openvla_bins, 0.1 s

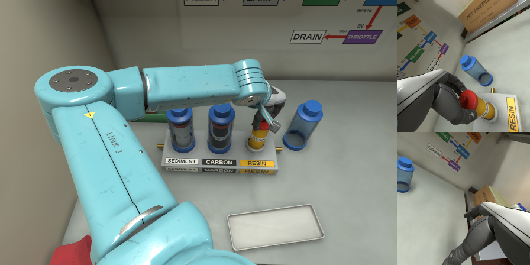R 523 119 406, 2 58 82, 53 -70 48, 96, tips 15 -12 123, 21 106 124, 4 106 125. L 175 -33 634, 0 55 84, -74 56 -37, 45, tips 16 -16 124, 21 -76 125, 4 -76 125. Base. Camera 671, -2 -58 -82

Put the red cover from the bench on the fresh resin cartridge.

128 128 128 128 128 128 255 128 128 128 128 128 128 128 128 128 128 127 127 128 128 128 81 127 134 130 128 125 129 128 126 128 128 128 128
